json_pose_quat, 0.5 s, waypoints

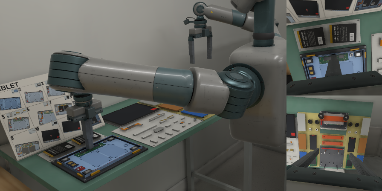R 512 -511 201, 0 0 -100, -25 -97 0, 128. L 614 266 18, 0 0 -100, -17 -99 0, 0. Base. Camera -238 1055 548, 57 -77 -29, -82 -57 -8
{"right": {"position": [0.512, -0.511, 0.201], "rotation": [0.001, -0.992, 0.128, 0.000], "gripper": 0.128}, "left": {"position": [0.614, 0.266, 0.018], "rotation": [0.000, -0.996, 0.086, -0.001], "gripper": 0.000}, "base": [0.000, 0.000, 0.000]}

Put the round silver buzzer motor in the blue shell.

{"right": {"position": [0.512, -0.510, 0.201], "rotation": [0.000, -0.992, 0.128, 0.000]}, "left": {"position": [0.587, 0.220, 0.048], "rotation": [0.001, -0.992, 0.128, 0.000], "gripper": 0.024}}
